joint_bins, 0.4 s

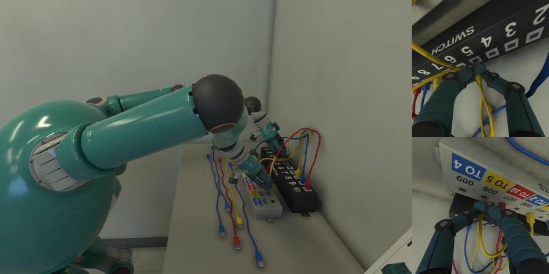R joints 140 62 -119 115 55 -56 -4, 619 -156 75, 65 -4 -76, -15 97 -18, 0, tips 0 -9 144, 12 -3 144, -12 15 147. L joints 128 29 -97 46 -80 48 90, 777 -24 112, 53 -26 -81, 67 72 21, 0, tips 0 8 144, 12 2 143, -12 -15 148. Torso joints 355. Base. Camera 226 -723 479, 29 90 -33, 95 -31 -1

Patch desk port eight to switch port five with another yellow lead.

123 125 128 127 121 127 133 0 128 128 128 128 128 128 128 128 128 125 125 127 124 127 127 127 0 128 127 127 128 128 128 128 129 127 128 128 128 128
